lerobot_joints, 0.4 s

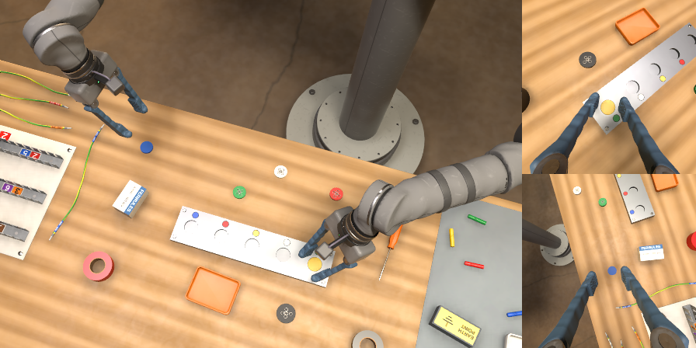R joints 83 36 -84 46 -107 105 -122, 673 -315 135, -5 37 -93, 99 13 0, 48. L joints 54 31 -57 79 -148 79 -14, 699 164 31, 42 -24 -88, -50 -87 0, 40. Camera 945 208 1147, -29 -21 -93, -55 83 -1
{"right_j1.pos": 83.2, "right_j2.pos": 36.1, "right_j3.pos": -83.9, "right_j4.pos": 46.0, "right_j5.pos": -106.9, "right_j6.pos": 105.5, "right_j7.pos": -122.1, "right_grip.pos": 39, "left_j1.pos": 54.1, "left_j2.pos": 30.9, "left_j3.pos": -57.0, "left_j4.pos": 78.9, "left_j5.pos": -148.4, "left_j6.pos": 78.6, "left_j7.pos": -14.1, "left_grip.pos": 32}

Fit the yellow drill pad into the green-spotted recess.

{"right_j1.pos": 82.6, "right_j2.pos": 35.9, "right_j3.pos": -83.9, "right_j4.pos": 45.8, "right_j5.pos": -107.0, "right_j6.pos": 104.6, "right_j7.pos": -121.9, "right_grip.pos": 39, "left_j1.pos": 54.1, "left_j2.pos": 31.3, "left_j3.pos": -57.1, "left_j4.pos": 80.1, "left_j5.pos": -148.6, "left_j6.pos": 79.0, "left_j7.pos": -13.8, "left_grip.pos": 40}
